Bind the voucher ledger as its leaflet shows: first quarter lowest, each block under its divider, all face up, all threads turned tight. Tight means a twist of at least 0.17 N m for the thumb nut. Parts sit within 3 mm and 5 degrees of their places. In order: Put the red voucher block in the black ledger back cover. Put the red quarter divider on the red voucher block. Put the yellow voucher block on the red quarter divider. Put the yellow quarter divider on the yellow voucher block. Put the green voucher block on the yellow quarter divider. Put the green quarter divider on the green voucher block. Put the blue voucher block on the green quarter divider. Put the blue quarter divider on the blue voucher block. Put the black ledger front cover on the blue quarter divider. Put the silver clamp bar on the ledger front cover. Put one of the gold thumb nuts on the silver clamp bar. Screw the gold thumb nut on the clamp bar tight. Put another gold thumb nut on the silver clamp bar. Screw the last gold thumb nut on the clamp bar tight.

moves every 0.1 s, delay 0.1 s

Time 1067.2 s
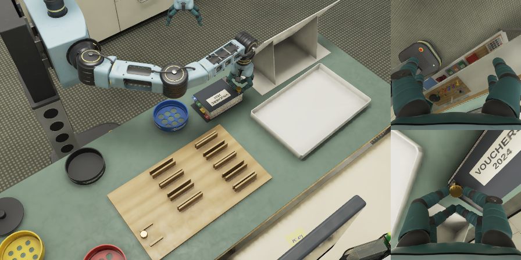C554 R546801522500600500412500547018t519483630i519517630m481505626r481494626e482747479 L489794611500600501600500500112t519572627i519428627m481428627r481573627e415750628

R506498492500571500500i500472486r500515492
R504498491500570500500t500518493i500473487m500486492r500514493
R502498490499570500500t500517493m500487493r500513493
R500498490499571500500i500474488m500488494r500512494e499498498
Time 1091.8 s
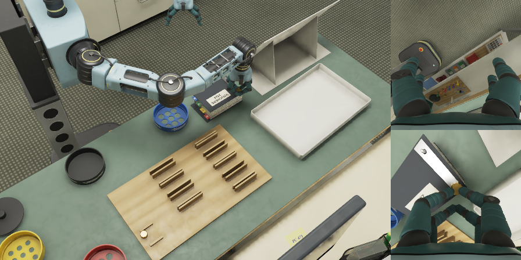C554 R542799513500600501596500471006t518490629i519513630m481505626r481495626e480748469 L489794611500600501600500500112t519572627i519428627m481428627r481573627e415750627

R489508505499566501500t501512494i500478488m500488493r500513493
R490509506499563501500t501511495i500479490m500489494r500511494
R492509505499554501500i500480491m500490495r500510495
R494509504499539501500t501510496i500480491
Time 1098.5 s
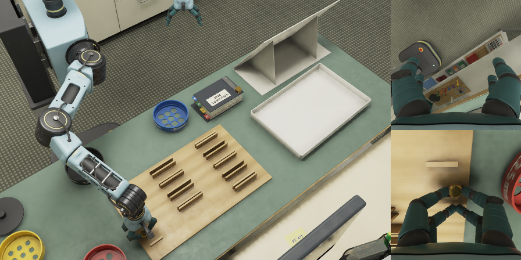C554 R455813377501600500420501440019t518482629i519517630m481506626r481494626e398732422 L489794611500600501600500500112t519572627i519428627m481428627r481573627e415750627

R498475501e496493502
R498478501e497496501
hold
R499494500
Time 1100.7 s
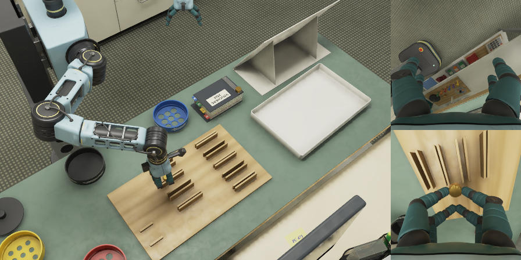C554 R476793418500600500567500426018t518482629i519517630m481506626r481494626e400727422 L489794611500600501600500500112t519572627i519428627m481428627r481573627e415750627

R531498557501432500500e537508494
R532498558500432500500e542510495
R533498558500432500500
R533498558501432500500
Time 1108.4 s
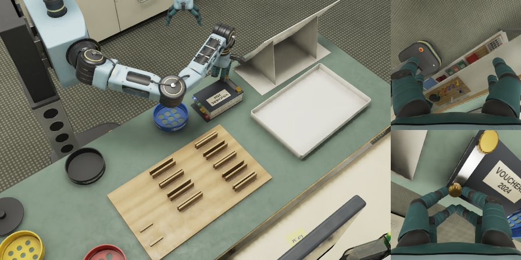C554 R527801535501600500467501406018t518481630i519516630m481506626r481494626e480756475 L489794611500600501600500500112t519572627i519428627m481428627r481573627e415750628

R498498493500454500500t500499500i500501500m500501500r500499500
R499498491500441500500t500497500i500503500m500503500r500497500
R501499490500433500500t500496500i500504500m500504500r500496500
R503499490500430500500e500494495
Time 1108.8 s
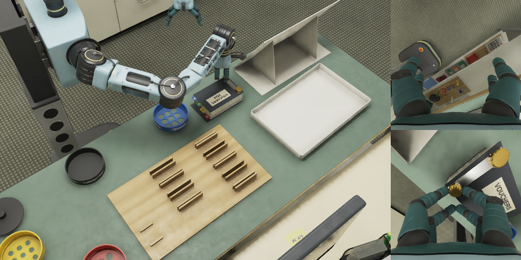C554 R527801532500600500527500404025t518478630i519520630m481509626r481491626e480755473 L489794611500600501600500500112t519572627i519428627m481428627r481573627e415750628

R505499491500429500500t500499500e501492497
R507498492500429500500i500502501m500508503r500491503
R508499494500429500500t500500501i500502501m500510504r500489504
R509499496500429500500m500510504r500490504
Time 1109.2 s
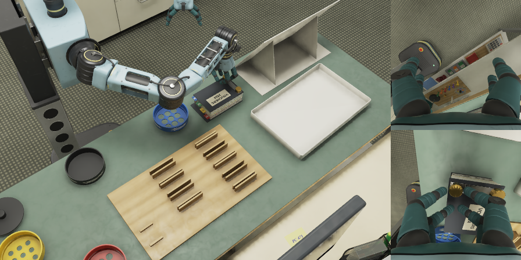C554 R529800530499600500584501447028t518477630i519522630m481514628r481486628e480753472 L489794611500600501600500500112t519572627i519428627m481428627r481573627e415750628

R509499499500429499500t500499500m500508502r500493502
R510499501500429499500i500501500m500505501
R509499504500429499500r500497501e503494511
R508499506500429500500e504494515
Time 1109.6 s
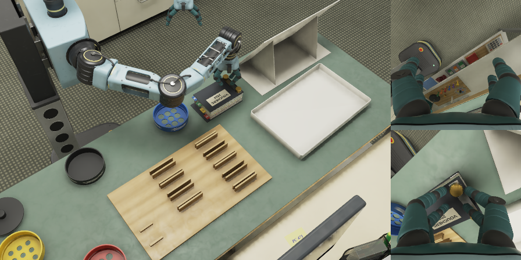C554 R534801529500600500593500537031t518476631i519523631m481523631r481478631e481752474 L489794611500600501600500500112t519572627i519428627m481428627r481573627e415750628

R507499507500429500500e503494514
R505499509500429500500e503495515
R503499510500429500500
R501499511500429500500
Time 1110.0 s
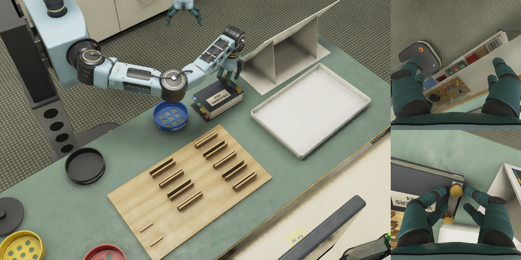C554 R536801531499600500545500589031t518476631i519523631m481523631r481476631e482750478 L489794611500600501600500500112t519572627i519428627m481428627r481573627e415750628

R499499512500429499500
R497499512500429499500
R494499511500429499500
R492499509500429500500e501496505
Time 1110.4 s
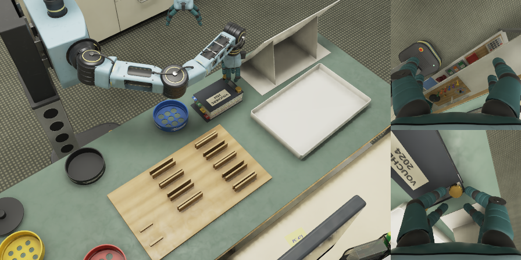C554 R536801535500600500464500593031t518476631i519523631m481523631r481476631e482750481 L489794611500600501600500500112t519572627i519428627m481428627r481573627e415750628

R490499507500429500500
R489498506500429500500
R488499504500429500500
R488499502500429500500
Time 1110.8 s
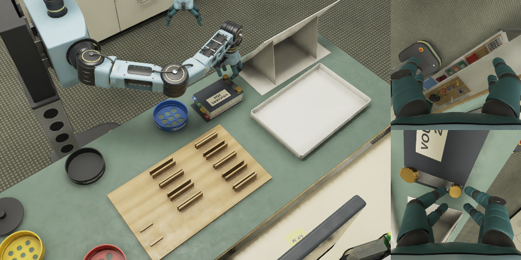C554 R533800538500600500403500525031t518476631i519523631m481523631r481476631e482749480 L489794611500600501600500500112t519572627i519428627m481428627r481573627e415750628

R488499499500429500500
R488499497500431500500t500504500i500496500m500496500r500506499e499497491
R489499496500440500500
R492499496500454500500t500504500i500496500m500496500
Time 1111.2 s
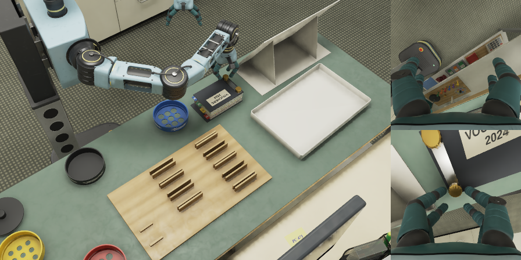C554 R530800538501600500410500455028t518478631i519522631m481522631r481479631e482748477 L489794611500600501600500500112t519572627i519428627m481428627r481573627e415750628

R496499499500483500500t500504500i500496500m500496500r500505500
R500499501500512500500t500499500i500496500m500496500
R504499504500540500500t500507497i500489496m500489496r500510496
R507499504500558500500t500518492i500473487m500474487r500525487
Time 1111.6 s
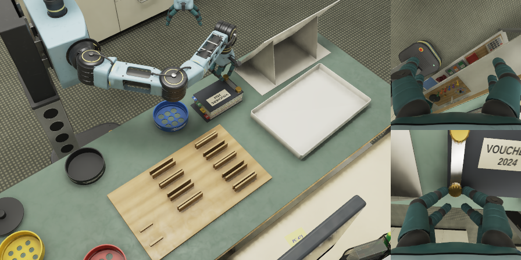C554 R529800537501600500415500447021t518480631i519517631m481515630r481486630e482749477 L489794611500600501600500500112t519572627i519428627m481428627r481573627e415750628

R509499503500567500500t500528486i500462476m500464477r500535476
R510499501500570500500t500526487m500473481r500527481e502498513
R510499499500571500500m500476484r500525484
R509499497500571500500t500524489i500464478m500477485r500523485
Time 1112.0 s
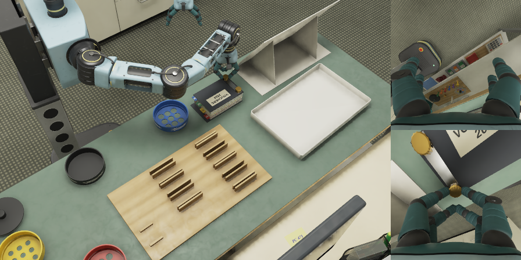C554 R533801538500600500403500524017t518483629i519516630m481505626r481495626e482749481 L489794611500600501600500500112t519572627i519428627m481428627r481573627e415750628

R508499494500571499500m500478485
R507499492500571499500t500523490i500465479m500478486r500522486
R505499490500572500500i500466480m500479487r500521487
R503499489500572500500t501522490m500480487r500520487
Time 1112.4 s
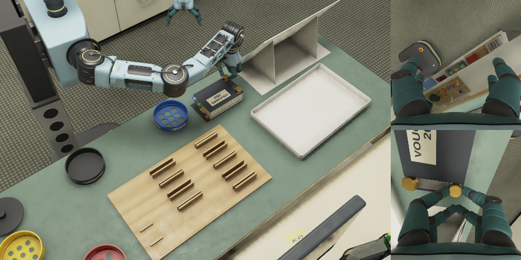C554 R536801536500600500444500583017t518483629i519516630m481505626r481495626e482750481 L489794611500600501600500500112t519572627i519428627m481428627r481573627e415750628

R501499488499571500500t501521491i500468482m500480488r500520488e500500497
R498499488499571500500t501520492m500481489r500519489e499500493
R495499488500571500500i500469483m500482489r500518489e499500490
R493499489500571500500t500519492r500517489
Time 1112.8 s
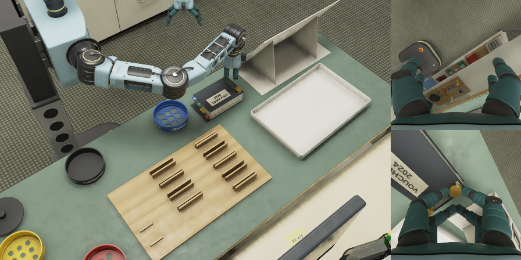C554 R536801533500600500525500597017t519483630i519517630m481506627r481495627e482750478 L489794611500600501600500500112t519572627i519428627m481428627r481573627e415750628

R491499490500571500500t500518492i500471484m500484490r500516490
R489499492500571501500t500517493i500472485m500485491r500515491
R488499494500571500500t500516494i500472486m500486492r500514492
R487499496500571500500i500473486
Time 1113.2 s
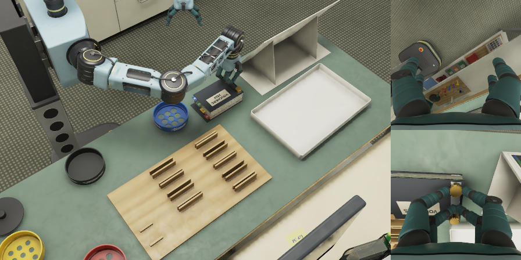C554 R534801530500600500589500546018t519483630i519517630m481506627r481495627e481752474 L489794611499600501600501500112t519572627i519428627m481428627r481573627e415750628

R487499499500571500500e498504494
R486499501500571501500i500474487m500487493r500513493e499502496
R487499504500571501500t500515494
R488499505500571501500
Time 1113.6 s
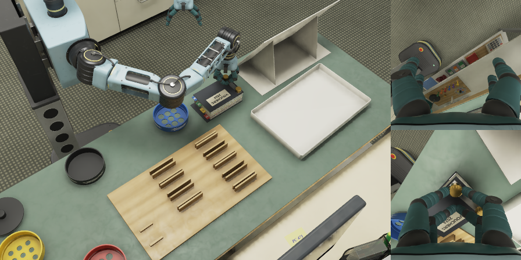C554 R530801529500600500594500465018t519483630i519517630m481506627r481495627e480753471 L489794611499600501600501500112t519572627i519428627m481428627r481573627e415750628

R490499508500571500500
R491499509500571500500
R493499510500571500500e501504509
R495499511500570500500e501503510
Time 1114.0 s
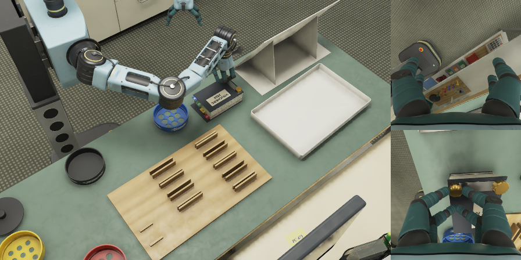C554 R528801532500600500537500407018t519483630i519517630m481506627r481495627e480755473 L489794611500600501600500500112t519572627i519428627m481428627r481573627e415750628

R497499510500561500500e502501511
R499499508500549500500
R499499505500530500500
R498499502500515500500
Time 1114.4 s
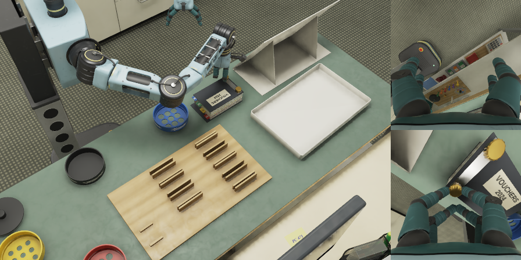C554 R527801535500600500470500405018t519482630i519517630m481506627r481495627e480756475 L489794611499600501600501500112t519572627i519428627m481428627r481573627e415750628

R498499501
hold
hold
R497499498500487500500t500512496i500480491m500490495r500510495
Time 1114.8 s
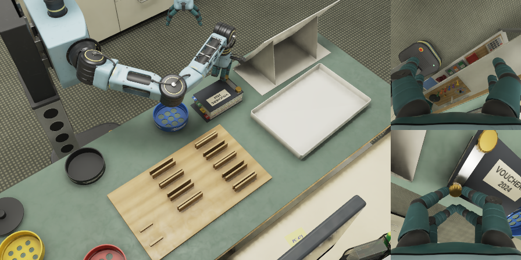C554 R528801535500600500462500407018t519482630i519517630m481506627r481495627e480756476 L489794611499600501600501500112t519572627i519428627m481428627r481573627e415750628

R497499496500472500500t500504499i500493498m500496499r500504499
R497499493500453500500t500499500i500501500m500501500r500499500
R498499491500440500500t500497500i500503500m500503500r500497500
R501499490500432500500t500496500i500505500m500505500r500495500
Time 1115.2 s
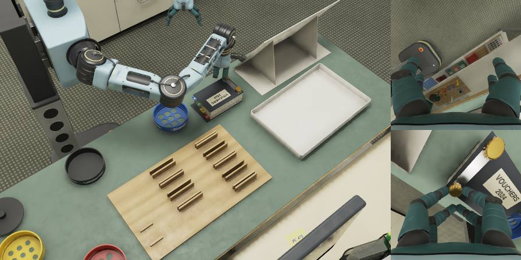C554 R527801533500600500506500400023t519480630i519519631m481508627r481493627e480755474 L489794611500600501600500500112t519572627i519428627m481428627r481573627e415750628

R503499490501430500500
R506499491501429500500t500499500i500502500m500504500r500496500e501493497
R507499492500429500500i500501500m500509502r500491502e501493499
R508499494500429499500t500499501i500501501m500510503r500489503e502493502
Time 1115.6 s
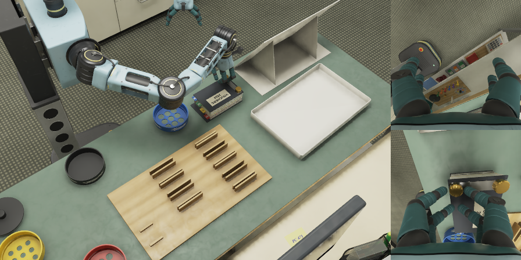C554 R529801531500600500571501429028t519477630i519522631m481512627r481489628e480754472 L489794611500600501600500500112t519572627i519428627m481428627r481573627e415750628

R509499496500429499500m500509503r500490503e502496505
R510499499500428500500i500501500m500506502r500493502e502495508
R510499501500428500500m500504501e503495511
R509499503500428500500e503495512
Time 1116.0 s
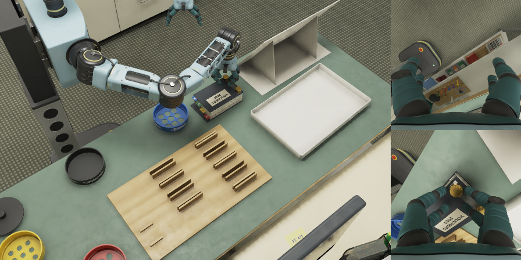C554 R532801529500600500600500505030t519476631i519523631m481522631r481478631e480752473 L489794611500600501600500500112t519572627i519428627m481428627r481573627e415750628

R508499505500429500500
R507499507500429499500r500499500
R506499510500429499500
R503499511500429499500
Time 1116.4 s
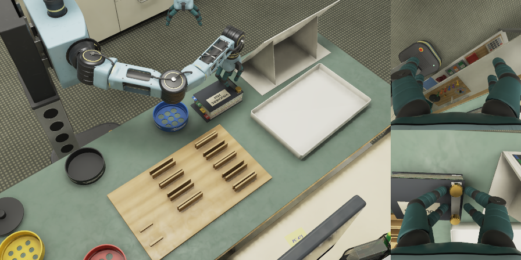C554 R535801531499600500563500578031t519476631i519523631m481523631r481477631e481751477 L489794611500600501600500500112t519572627i519428627m481428627r481573627e415750628

R501499511500429500500
R499499511500429500500e502496513
R497499511500428500500e501495510
R494499511500429499500e502495508
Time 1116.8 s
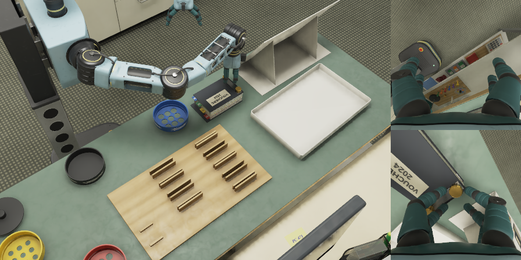C554 R536801535499600500474500597031t519476631i519523631m481523631r481476631e482750481 L489794611500600501600500500112t519572627i519428627m481428627r481573627e415750628

R492499510500429499500
R490499508500429500500
R489499506500429500500
R488499504500429500500
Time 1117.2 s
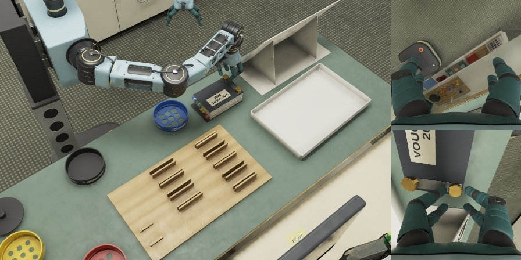C554 R534801538500600500416500554031t519476631i519523631m481523631r481476631e482749481 L489794611500600501600500500112t519572627i519428627m481428627r481573627e415750628

R487499502500429500500
R487499499500429500500e500497493
R488499497500430500500t500505500i500496500m500496500r500505500
R490499496500439500500
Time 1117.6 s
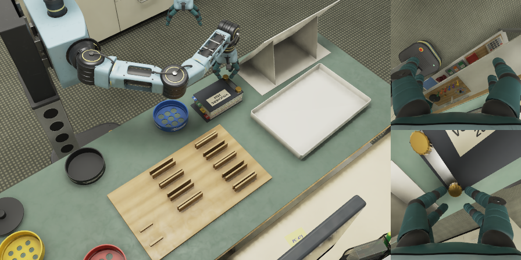C554 R530801538500600500407500464029t519477631i519523631m481523631r481477631e482749478 L489794611500600501600500500112t519572627i519428627m481428627r481573627e415750628

R492499496500453500500t500506500i500496500m500496500
R496499498500483500500t500501500i500496500m500496500r500504500
R500499501500512500500i500496500m500496500r500504500
R504499503500541500500t500512496i500485495m500485495r500515495
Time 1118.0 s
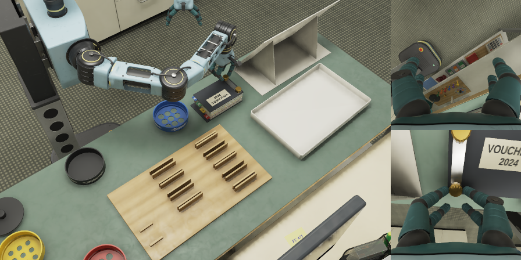C554 R529801537501600500423500437022t519480632i519519631m481518631r481483631e482749477 L489794611500600501600500500112t519572627i519428627m481428627r481573627e415750628

R507499504500558500500t500522490i500471486m500472486r500528486
R509499503500567500500t500526487i500466480m500469481r500531481e502500514
R510499501500570500500t500522490i500471484m500483490r500517490e501499512
R509499499500571500500t500518492i500474487m500488493r500512493e501497510
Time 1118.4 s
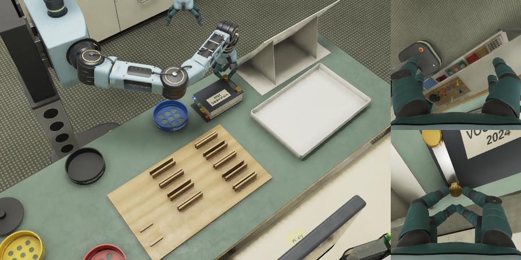C554 R532801538500600500400500492018t519483630i519517631m481505626r481495626e482749480 L489794611499600501600501500112t519572627i519428627m481428627r481573627e415750628

R509499497500572500500t500516493i500476488m500490494r500510494e501501510
R508499494500572500500t500515494i500478489m500491495r500509495e500500505
R506499492500572499500i500479490m500492496r500508496
R504498491499571499500
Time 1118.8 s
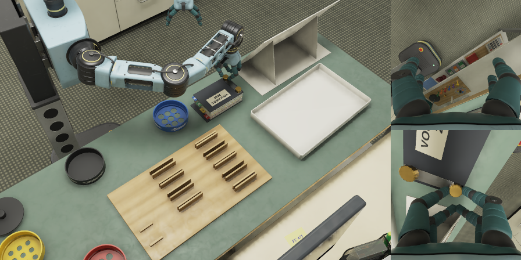C554 R536801537500600500436500577018t519483630i519517630m481506626r481495626e482749481 L489794611500600501600500500112t519572627i519428627m481428627r481573627e415750628

R502499490499571500500
R500499489500571500500
R498498489500571500500
R495498489500571500500
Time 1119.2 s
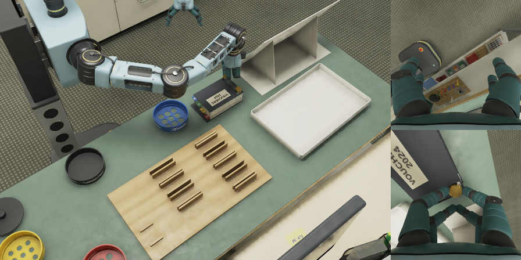C554 R537801534500600500503500600019t519483630i519518631m481506626r481494626e482750479 L489794611499600501600501500112t519572627i519428627m481428627r481573627e415750628

R493499490500571500500e499502491
R491499491500571500500e499501490
R490499493500571500500
R488499495500572500500
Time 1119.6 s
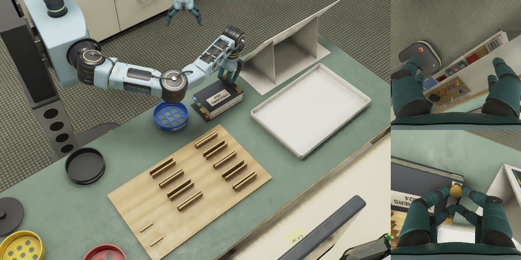C554 R535801530500600500576500565019t519483630i519518631m481506626r481494626e481751475 L489794611499600501600501500112t519572627i519428627m481428627r481573627e415750628

R487499497500572501500
R487498499500572500500
R487499502500571500500e499503497
R488499504500571500500
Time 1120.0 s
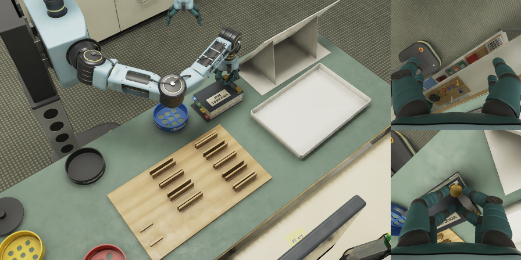C554 R531801529500600500599500486019t519483630i519518631m481506626r481494626e480753472 L489794611499600501600501500112t519572627i519428627m481428627r481573627e415750628

R489499506500571500500
R490499508500571501500
R492499510500571500500
R494499511500571500500e501504509
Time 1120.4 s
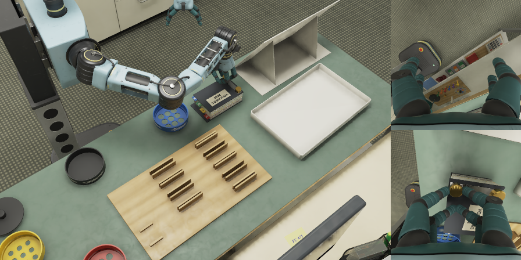C554 R528801532500600500547500412019t519483630i519518631m481506626r481494626e480755472 L489794611499600501600501500112t519572627i519428627m481428627r481573627e415750628

R496499511500570500500e501504510
R498498510500561500500e502501511
R499499508500549500500
R499499505500530500500
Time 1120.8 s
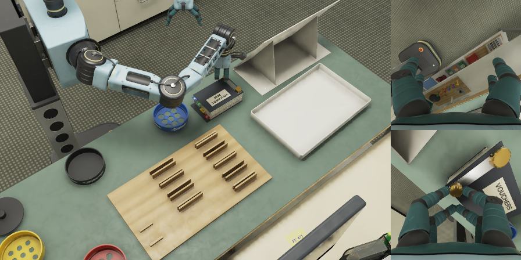C554 R527801535500600500476500403018t519483630i519518631m481506626r481494626e480756475 L489794611500600501600500500112t519572627i519428627m481428627r481573627e415750628

R499499502500515499500
hold
hold
Rt499514495i500477490
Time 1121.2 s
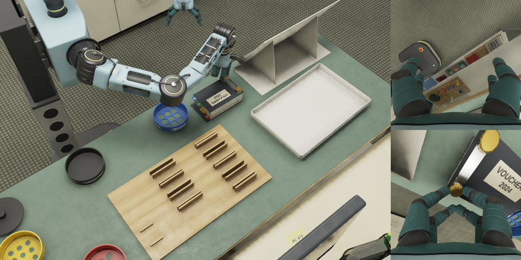C554 R528801536500600500463500407018t519483630i519518630m481506626r481494626e480756476 L489794611500600501600500500112t519572627i519428627m481428627r481573627e415750628

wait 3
R497498500
hold
hold
Ri499479490m500492496r500508496
hold
hold
R497499498500487500500t500507498i500489496m500496498r500504498
R497499496500473500500t500501500i500500501m500499500r500501500
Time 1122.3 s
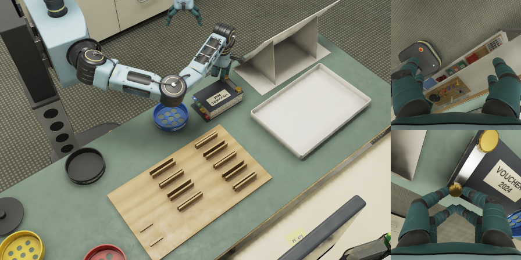C554 R527801535500600500464500407018t518482631i519517630m481506626r481494626e480756475 L489794611499600501600501500112t519572627i519428627m481428627r481573627e415750628

R497499493500454500500t500498500i500502500m500502500r500498500
R498499491500441500500t500496500i500504500m500504500r500496500
R501499489500433500500t500494499i500505499m500509501r500490501
R503499489500430500500t500495500i500506500m500512503r500488503e500492493
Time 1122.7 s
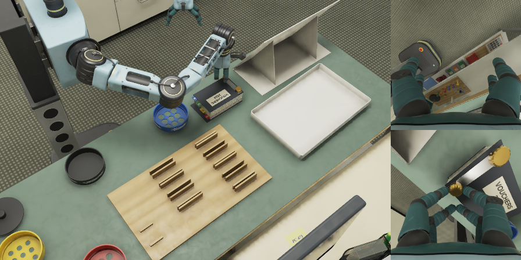C554 R527801533500600500516500401025t518479631i519521631m481509627r481491627e480755473 L489794611500600501600500500112t519572627i519428627m481428627r481573627e415750628

R505499491500429500500t500498500i500502500m500511503r500488503e501493497
R507499492500428500500m500508503r500492503e501493499
R508499494500428500500m500505502r500495502
R510499496500429500500m500504501r500497501
